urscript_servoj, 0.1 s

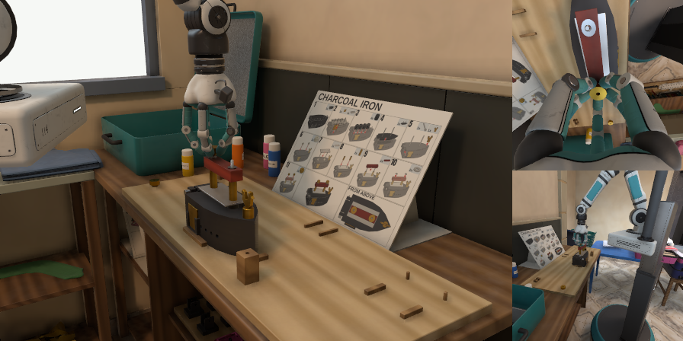R joints -30 17 129 -1 34 -111, 407 201 195, 1 -1 -100, -79 62 -1, 22, tips 0 -17 147, 18 -6 146, 12 16 147, -12 17 146, -18 -6 146. Torso joints 768. Base. Camera 398 -746 428, 10 95 -29, 99 -10 -1
servoj([-0.5283, 0.2985, 2.2521, -0.0181, 0.5881, -1.9323])
rq_move(220)
set_thumb([0.000, -0.017, 0.147])
set_index([0.018, -0.006, 0.146])
set_middle([0.012, 0.016, 0.147])
set_ring([-0.012, 0.017, 0.146])
set_little([-0.018, -0.006, 0.146])
set_torso([0.768])
set_base([0.000, 0.000, 0.0000])

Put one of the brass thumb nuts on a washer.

servoj([-0.5268, 0.2964, 2.2550, -0.0073, 0.5868, -1.5064])
rq_move(244)
set_thumb([0.000, -0.007, 0.142])
set_index([0.008, -0.001, 0.141])
set_middle([0.004, 0.005, 0.140])
set_ring([-0.003, 0.006, 0.140])
set_little([-0.006, -0.004, 0.140])
set_base([0.000, 0.000, -0.0001])
